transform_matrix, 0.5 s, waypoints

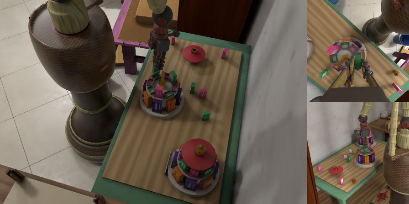R 419 149 993, -1 -9 -100, -93 37 -2, 19. Base. Camera 956 -513 1986, -35 42 -84, 76 65 0
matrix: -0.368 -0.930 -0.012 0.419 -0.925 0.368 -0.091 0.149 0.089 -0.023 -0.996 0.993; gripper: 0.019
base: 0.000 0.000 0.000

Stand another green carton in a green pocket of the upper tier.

matrix: -0.363 -0.931 -0.041 0.419 -0.915 0.365 -0.174 0.149 0.177 -0.025 -0.984 0.993; gripper: 0.017
